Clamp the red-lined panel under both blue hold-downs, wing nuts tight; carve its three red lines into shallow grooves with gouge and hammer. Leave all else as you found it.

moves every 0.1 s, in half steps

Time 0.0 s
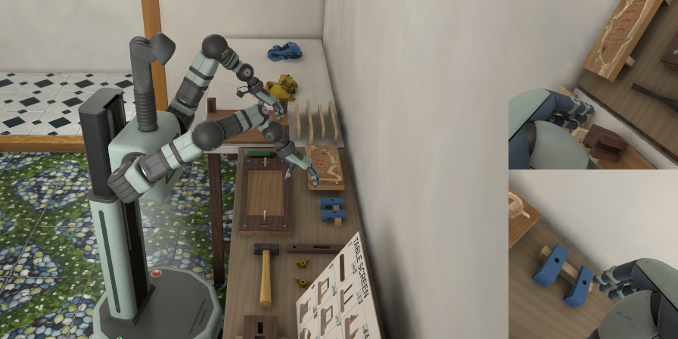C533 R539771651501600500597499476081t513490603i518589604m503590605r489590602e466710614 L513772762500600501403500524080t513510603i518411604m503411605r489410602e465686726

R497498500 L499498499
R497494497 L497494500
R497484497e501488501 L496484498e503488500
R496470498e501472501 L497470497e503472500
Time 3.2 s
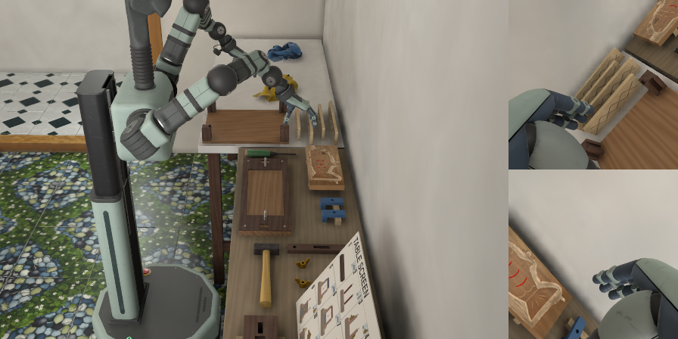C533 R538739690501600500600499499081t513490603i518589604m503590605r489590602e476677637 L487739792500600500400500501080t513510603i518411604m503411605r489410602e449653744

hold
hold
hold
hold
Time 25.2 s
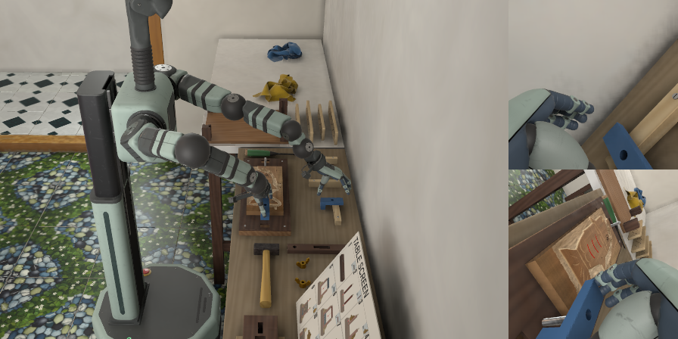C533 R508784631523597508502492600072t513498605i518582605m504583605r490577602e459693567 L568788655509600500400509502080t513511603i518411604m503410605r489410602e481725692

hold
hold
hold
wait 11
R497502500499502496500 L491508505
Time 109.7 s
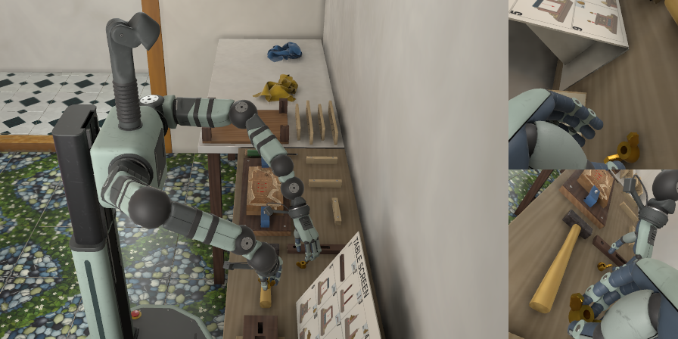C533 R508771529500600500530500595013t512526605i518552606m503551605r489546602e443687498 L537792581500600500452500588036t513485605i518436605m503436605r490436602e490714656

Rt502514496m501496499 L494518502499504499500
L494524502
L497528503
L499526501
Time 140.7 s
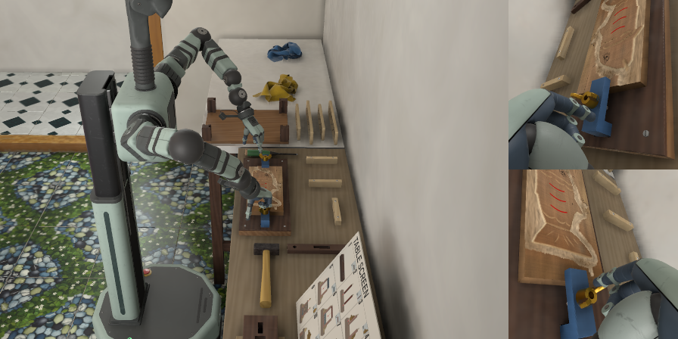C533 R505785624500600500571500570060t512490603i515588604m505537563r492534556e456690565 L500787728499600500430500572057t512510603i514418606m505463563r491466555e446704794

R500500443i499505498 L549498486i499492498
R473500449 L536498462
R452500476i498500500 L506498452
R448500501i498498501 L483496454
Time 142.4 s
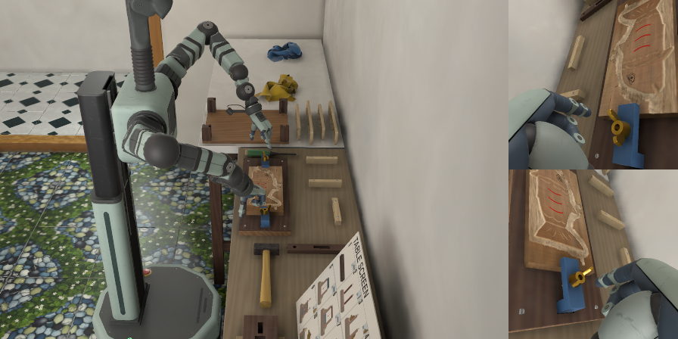C533 R499777617500600500572500570060t512490603i513588604m505537563r492534556e441688558 L506778720499600500430499572061t512510603i513411604m505463563r491466555e453695788

hold
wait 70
R517516504
R534534508
R525540507
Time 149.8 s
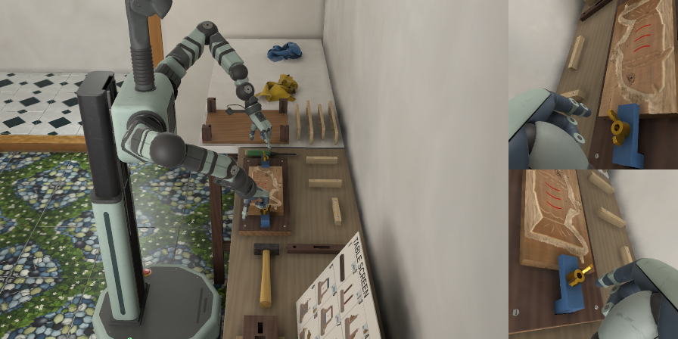C533 R502780618500600500572500570060t512490603i513588604m505537563r492534556e447689560 L505778720500600500430500572061t512510603i513411604m505463563r491466555e453695788

R508532503
R497518500500500497500
R492508497
R478502490
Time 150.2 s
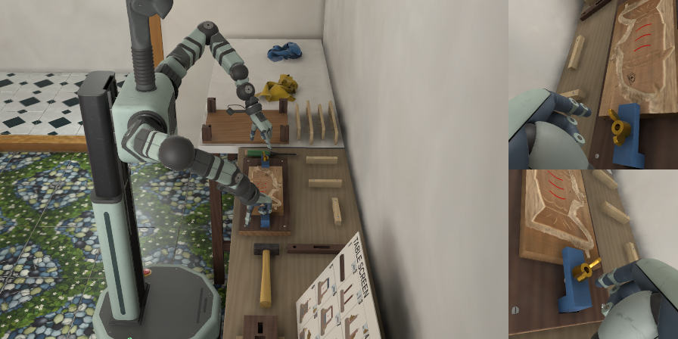C533 R503785618500600500572500570060t512490603i513588604m505537563r492534556e450692560 L506778720499600500430499572061t512510603i513411604m505463563r491466555e453695788

R464500487
R456498502
R458498522 L497498500
R475498538
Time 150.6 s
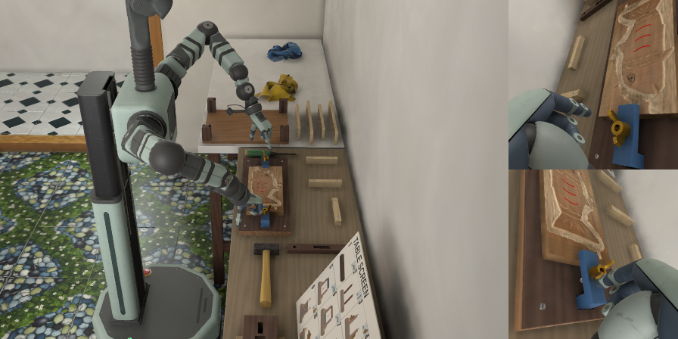C533 R496785618501600500572499570060t512490603i512588604m505537563r492534556e445693557 L506778720499600500430499572061t512510603i513411604m505463563r491466555e453695788

R493498549e541492522
R514500546
R531500534
R541498509i501504499
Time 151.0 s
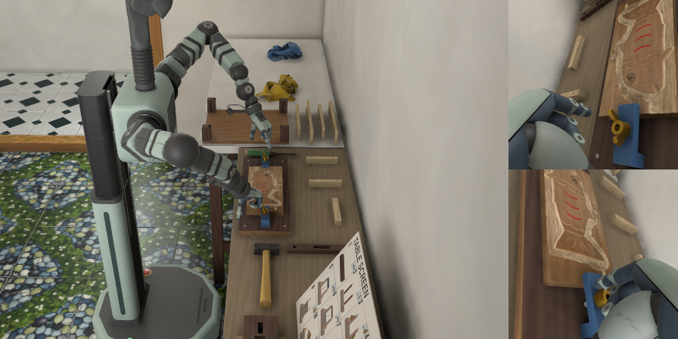C533 R497786626500600500572500570059t512490603i512586605m505537563r492534556e454691563 L506778720499600500430499572061t512510603i513411604m505463563r491466555e453695788

R539496492i501505498
R519490491i500506498
R500482500i499506498
R491460502i498505498
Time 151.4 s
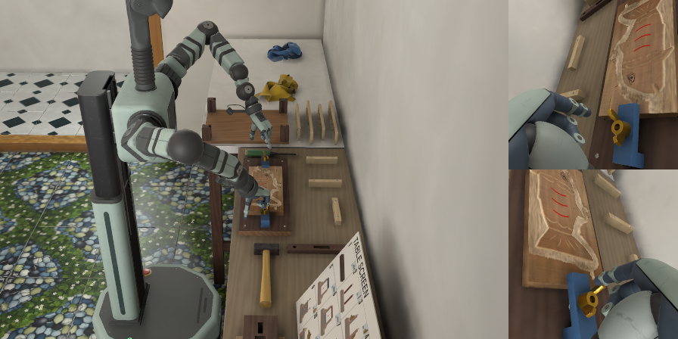C533 R502784627500600500571500570061t512490603i515590604m505537563r492534556e455689565 L506778720499600500430499572061t512510603i513411604m505463563r491466555e453695788

R491446502
R493462501i499499500
Ri499497501
hold
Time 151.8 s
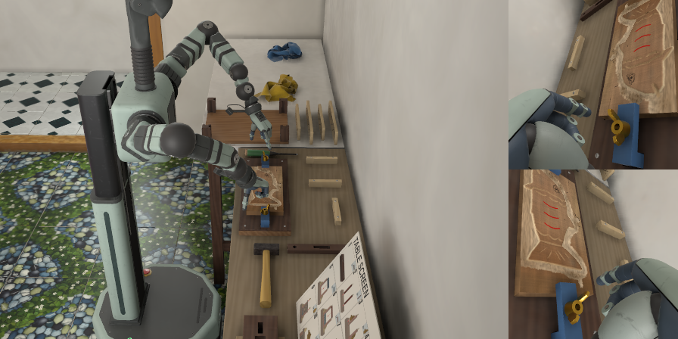C533 R501776627501600500572500570061t512490603i513590603m505537563r492534556e451685564 L505778720500600500430500572061t512510603i513411604m505463563r491466555e453695788

Ri500499501
hold
hold
R499498501500494500500t500508501i500497501 L499500499500494500500t500491502i499503501
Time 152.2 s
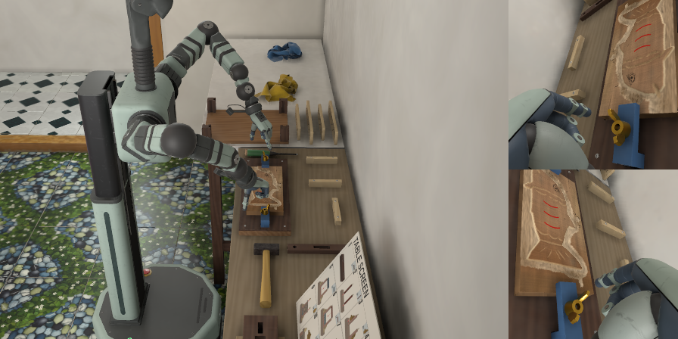C533 R501777627500600500572500570060t512490603i513588604m505537563r492534556e451685564 L506778720499600500430499572061t512510603i513411604m505463563r491466555e453695788

R501500501500486500500t500512501i500495501 L500500494500488500500t500488502i499506502
R505502503500474500500t500513501i500492501 L502500490500480500500t501486501i500509501
R508502503500466500500t500512500i500491500 L503502489499474499500t500488500i500511501
R510502505500456500500t500511500i500493499 L505502488499466499500t500490500i500510500
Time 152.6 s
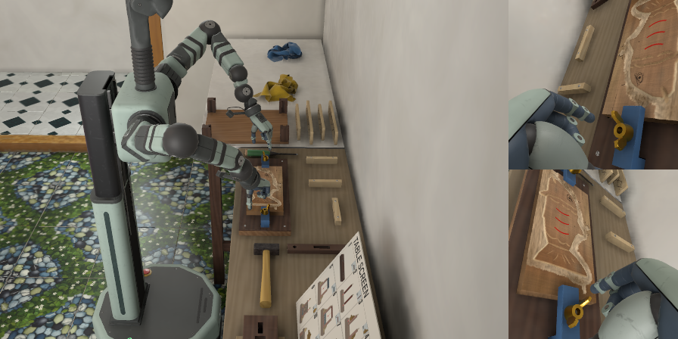C533 R503777628500600500558500581040t512504604i513577607m505537563r492534556e453685565 L506778719500600500421500561040t513495605i513422606m505463563r491466555e456694786

R511502506500448500500t500511500 L505502485500460500500t500491500i500510500e539484463
R514502506501442499500t500511500i500496499 L507504483500458500500t500490500i500510500e547480453
R514504506503440500500t500510500i500493500 L507504483500460500500t500489500i500510500e547476445
R512504508501442501500t500508500i500491500 L504504486500466500500t500491500i500510500e543476443
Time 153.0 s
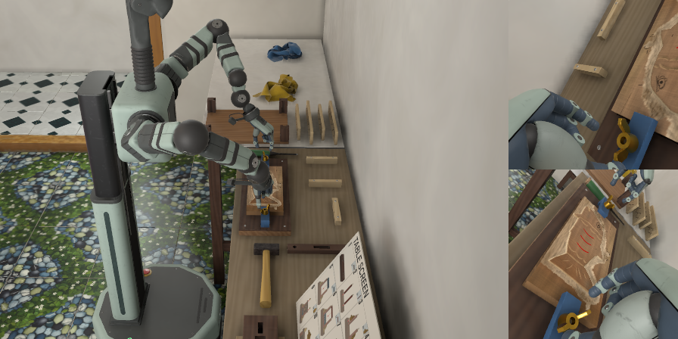C533 R506778629500600500520500598023t512517604i513570605m505537563r492534556e460686570 L508779715500600500406500535022t513484605i513434606m505463563r491466555e465689777

R512502508500446500500t500502500i500489500 L503502489500472500500t500498500i500506500e536478447
R508502506500454500500t500502500 L502500493500478500500t500498500i500506500e528486459
R505502506500464500500t501507499i501493499m500500499r500500499 L499500496500486500500t500496499i500506499
R504500504500476500500t500499500i500499500r500499500 Lt501488497i502513497m500500498r500500498
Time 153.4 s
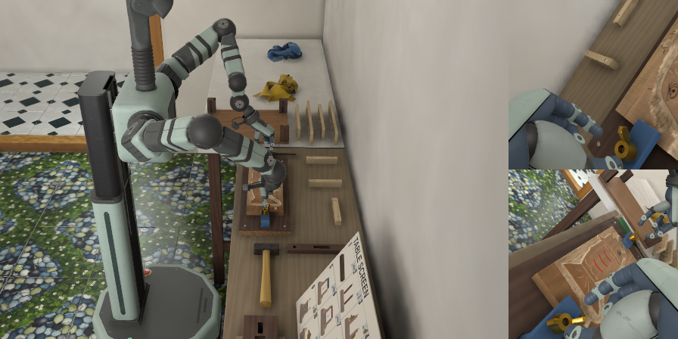C533 R508778630500600500485500599013t513522604i513559605m505537563r492534555e468685579 L509780714500600500402500519013t513479605i513442606m505463562r491466555e471686768

R501500501500484500500t500501500i500498500r500499500 L499498499500498500500t500498499i500503499m499500500r501500500
Rt501510497i501488497m500500499r500500499 Lt499503501i499497501m500500501r500500501
Rt500499500i499499500m500500501r500501500 Lm500500501
Rt500497501i499502501m500500501 Lt500503501
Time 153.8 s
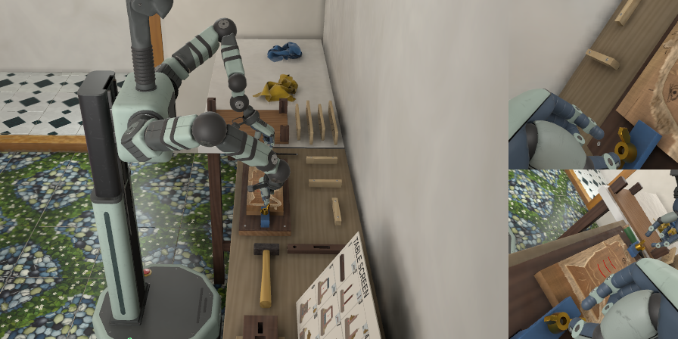C533 R509779631500600500477500597004t513528603i514552604m505537562r492534555e469685580 L509780713500600500402500518011t512477604i513444605m505463563r492466556e471685767

Rr500500501 Li500499500
R499498501
hold
L497500503
R499498501
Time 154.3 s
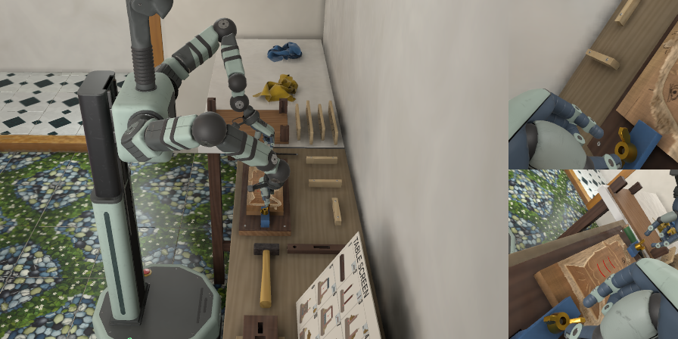C533 R509779631500600500478500597012t513522605i513557606m505537563r492534556e469685581 L509780714500600500402500518012t513478605i513444605m505463563r491466556e471685768

hold
hold
hold
R497508500500498500500 L499508499
R497518500 L500516500
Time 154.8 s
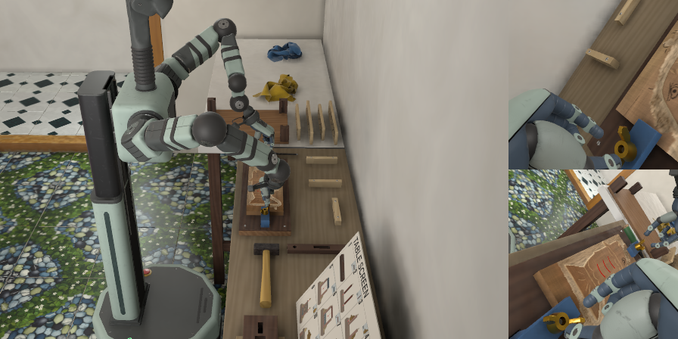C533 R509779631500600500477500597012t513522605i513557606m505537563r492534556e470686581 L509780714500600500402500518012t513478605i513444605m505463563r491466556e471686768

R497522500499498499500 L500520500
R497522500 L500520500
R497518500 L499520501
R497516500500506500500 L499516501500504500500
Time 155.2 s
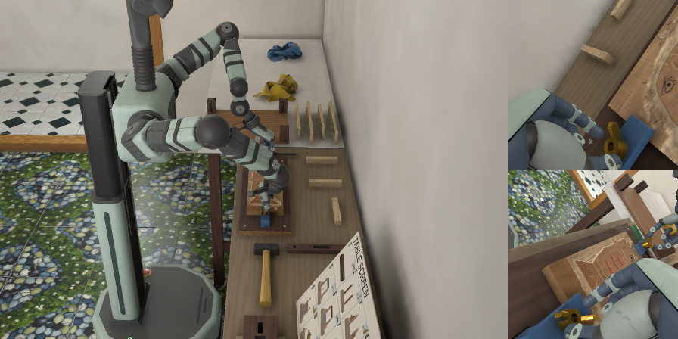C533 R509784631500600500476500597012t513522605i513557606m505537563r492534556e472688582 L510785714500600500402500518012t513478605i513444605m505463563r491466556e473689767

R497508500500536500500 L497508500500530500500
R499502501500568500500e465514448 L497500500500556500500
R497496503500582500500 L499496501499568499500
R496496501500584500500 L499496501500572497500
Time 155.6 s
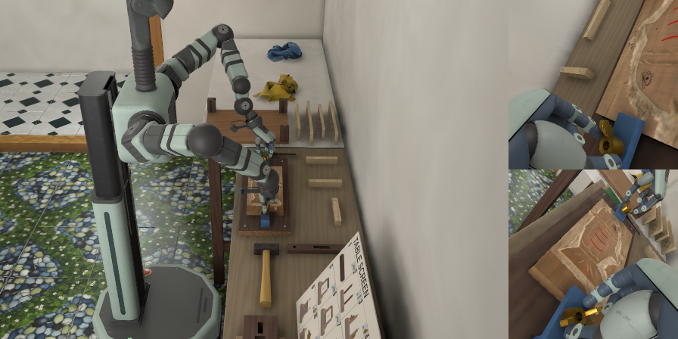C533 R509785631500600500518500598013t513522605i513557606m505537563r492534556e466690573 L510786713499600500413499550012t513478605i513444605m505463563r491466556e466695778

R499498499499586499500 L499498501500572497500
R499500499499586499500 L500500500499572499500
R497500500500586500500i500499499 L497500500500572500500
R497500500500586500500t504501499e517490519 L497500500501572499500e516502485
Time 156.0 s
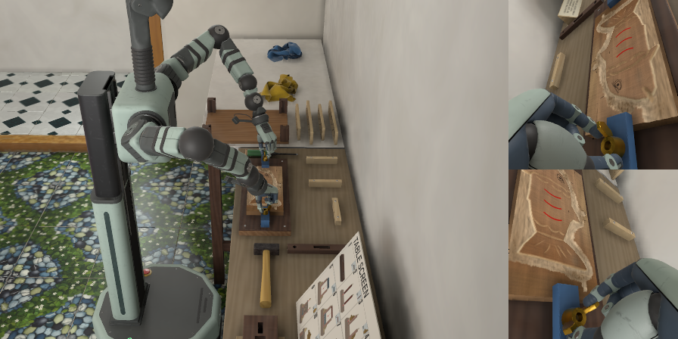C533 R509785631500600500573500568013t509521605i513558606m505537563r492534556e462690570 L510786714500600500451500587012t514478605i513443606m505463563r491466556e464696781

R499498499499582499500 L497500500500570500500t499500500
R499500499497578500500t507501500i499498500e546482561 L497498500500564500500
R500498500500568500500t506503500i499498499 L497498500500558500500t498499499
R499498499501558499500t506509499i499493498m500500498r500500498 L496500498500550500500
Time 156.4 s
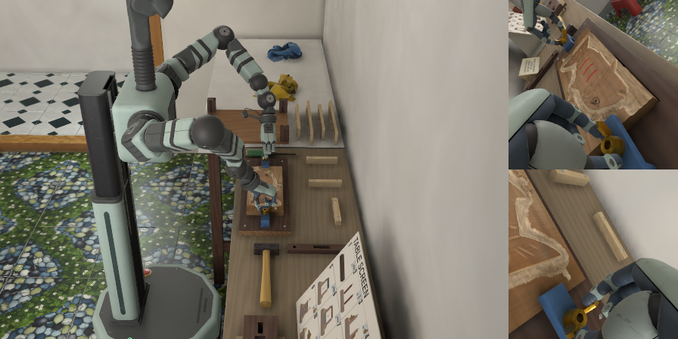C533 R509785631500600500598500519013t506521604i515557605m505537563r492534556e470686580 L510786714500600500497500600012t513478605i512443606m505463563r491466556e469695775

R497498497500548500500t508515497i500487496m500500497 L496500498500542500500i500502499
R497498497499540501500t509517496i500485495r500500497 L496498498500536500500
R498498494497534500500t509513497i500486496m500500497 L496498498501532499500t499500500
R498498494499532499500t510511498i499488497r500500498 L496498498501530499500t500499500i501502500
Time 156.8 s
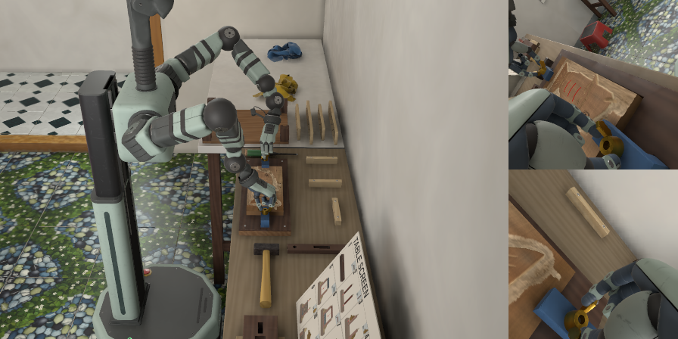C533 R509785632500600500600500491004t503529602i516555605m505537559r492534553e476682596 L510786714500600500526500597012t512478604i512443605m505463563r491466556e474693769

R496498493500530500500t511505500i499491498m500500497r500500498 L496498498500526500500t500495499i501507499m500500499r500500499
R493498493499530501500t511501501i498494498r500500498 L496498498500524500500t501490498i502512497m500500497r500500497
R493498493499522501500t511499502i497497499m500500497r500500498 L496498498500516500500t501489498i502512497
Rt512497502i497498499r500501498 Lt500494499i501508498m500500497
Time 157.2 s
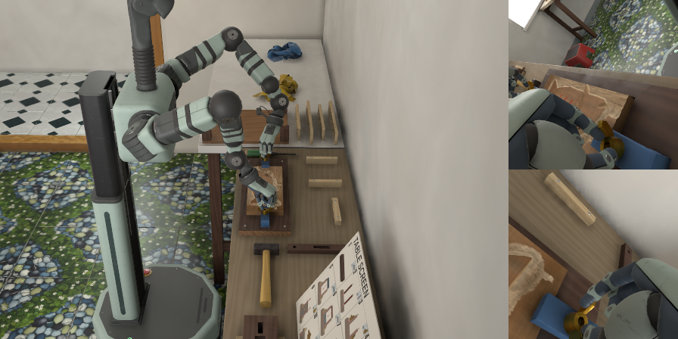C533 R510785632501600500597499475002t501530601i516553605m505537557r492534551e479681605 L510786714500600499541500591004t513472603i513447604m505463561r491466554e477692764

Rt512496502i497500500m500500499 Lt500501500i500501500m500500497r500500498
Rt512495502i497501500m500500501r500501500 Lt499504501r500500498
Rt512494503m500500503r500500502 L494498500501500499500t499505502i500498501m500500497r500500498
R493498493500512503500i497502500m500500503r500500503 L494500500501512499500t499506501i500496501m500500499r500499499
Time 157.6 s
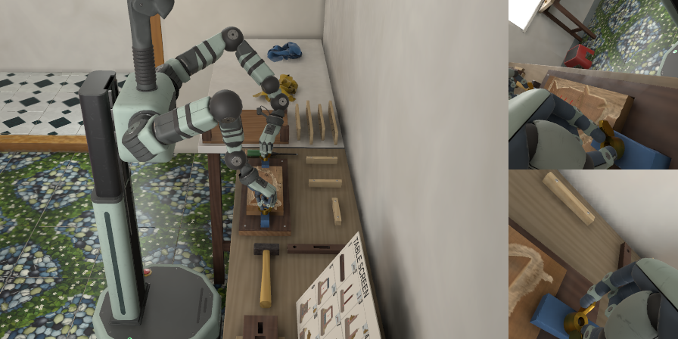C533 R510785632501600500596499474002t501530601i516553605m505537556r492535550e479681605 L510786714500600500542500591002t513471603i513450604m505463557r491466551e477692764

R493498493500520503500t512493503m500500503 L496500498500530500500i500496501m500500501r500499500
R491498492499522501500r500499502 L495500497501540501500t500502501m500500505r500500504
R491498492499524501500m500500502r500499502 L493500498501542501500t500503501i499494501r500501505
R491498492500524503500 L493500498501540499500i499493501m500500504
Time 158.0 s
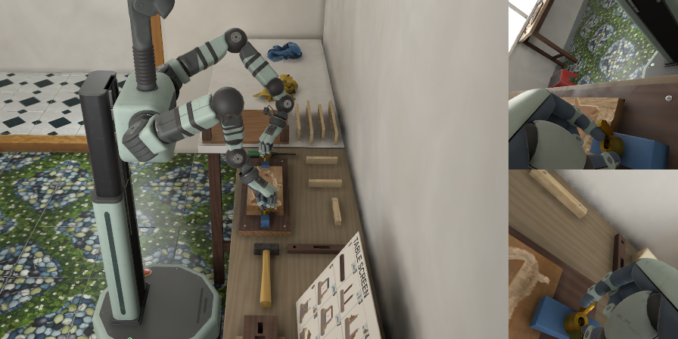C533 R510785632501600500593499464002t501530601i517553605m505537559r492534553e480681610 L510786714500600500561500580007t513476604i513448605m505463559r491466553e481691756

Rm500500502 L493500498501524499500t500502500
Ri496503501r500500501 Li500496501
Li500498500
R496498498500500500500 Li500501500
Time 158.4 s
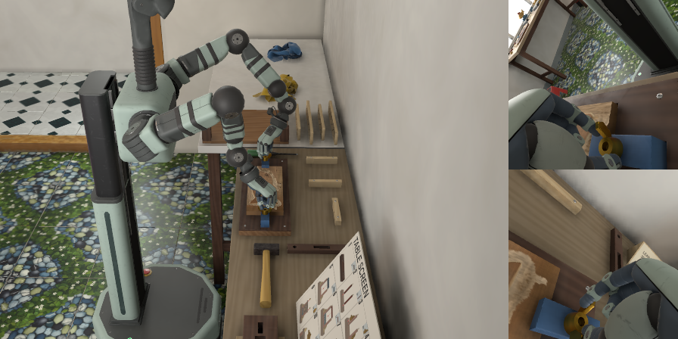C533 R510785632501600500591499459002t500530601i517553605m505537561r492534554e480681611 L510786714500600500571500570013t513478605i512440606m505463562r491467556e482690752

Li500503500
Li500503500
hold
hold
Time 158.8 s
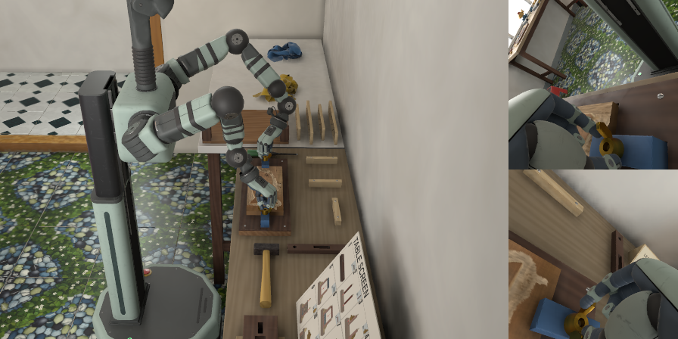C533 R510785632501600500592499460002t500530601i516553605m505537561r492534554e480681611 L510786714500600500571500570012t513478604i512442606m505463562r491467556e482690752

R495498497500472500500e488490471 L497498500500466500500
R495498497501440501500e471474440 L497496500500434500500
R493494498501428501500e459468427 L497490500500424500500
R496484498503428500500e452474422 L499480499500426500500
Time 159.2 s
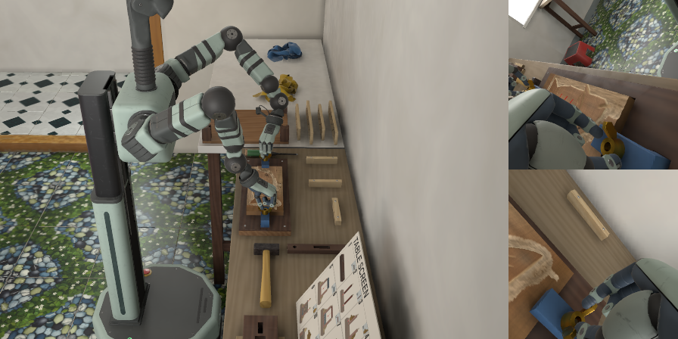C533 R510784631500600500600500502006t508528603i513555606m505537561r492534554e474677601 L510785714500600501533499594012t513478604i512443606m505463562r491467556e476692764

R497470500503432500500e447474429 L499470499500432500500
R499448501501450499500e446468449 L497450500500452500500
R500442500501472499500t501497501i500501500m500500501r500500501e452468467 L497444500500472500500
R500466500501484499500e471486480 L497464500500482500500
